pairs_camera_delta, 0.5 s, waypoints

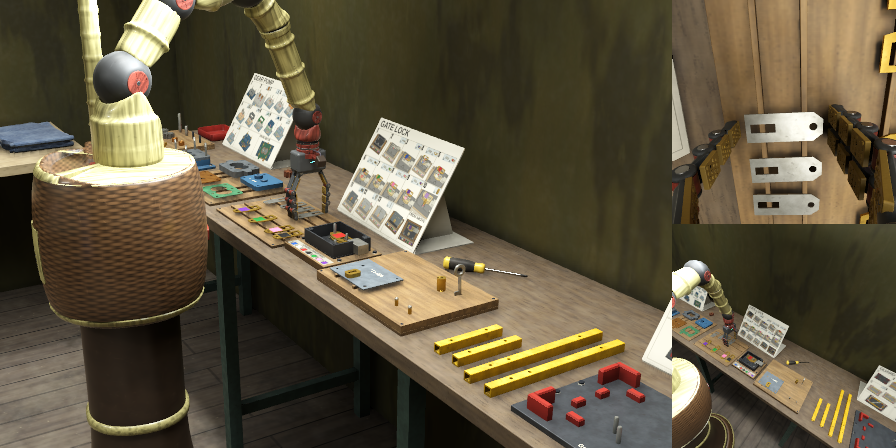R -77 -39 2478, 1 94 33, -86 17 -48, 91. Base. Camera 801, -1 -94 -33

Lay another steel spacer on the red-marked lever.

position x=+0 y=+1 z=+0 rotation rx=+0.2 ry=+0.0 rz=+0.0 grip=-23 | base forward=+0 left=+0 turn_left=+0.0
